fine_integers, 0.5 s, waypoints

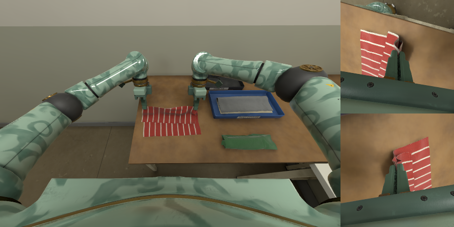R 477 -129 69, -35 -2 -94, -94 -1 35, 3. L 481 132 68, -35 0 -94, 94 1 -35, 2. Base. Head 0 58. Camera 140 0 546, 53 0 -85, 0 -100 0
47731,-12874,6886,20382,-20070,-3473,257,48108,13211,6813,-20231,-20357,3607,243,0,0,0,17,10120

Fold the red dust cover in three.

50176,-12879,4177,20041,-19713,-4055,291,51295,13236,4043,-19882,-19998,4184,272,6,103,0,32,10116
